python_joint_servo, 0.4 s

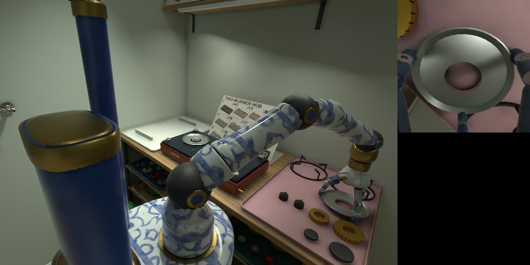R joints 24 54 -7 62 5 64 -62, 596 -277 26, 0 -2 -100, 85 53 -1, 138, tips 0 -79 146, 68 37 147, -66 35 147. Torso joints 479. Base. Camera -220 -291 527, 67 64 -38, 70 -71 4
arm.servo_j([0.412, 0.949, -0.117, 1.078, 0.089, 1.112, -1.078])
arm.gripper.move(0.138)
arm.move_thumb(0.000, -0.079, 0.146)
arm.move_index(0.068, 0.037, 0.147)
arm.move_middle(-0.066, 0.035, 0.147)
torso.move(0.479)
base.move(0.000, 0.000, 0.000)

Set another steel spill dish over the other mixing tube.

arm.servo_j([0.318, 0.775, -0.158, 1.239, 0.101, 1.128, -1.034])
arm.gripper.move(0.123)
arm.move_thumb(0.000, -0.067, 0.149)
arm.move_index(0.042, 0.025, 0.152)
arm.move_middle(-0.041, 0.024, 0.151)
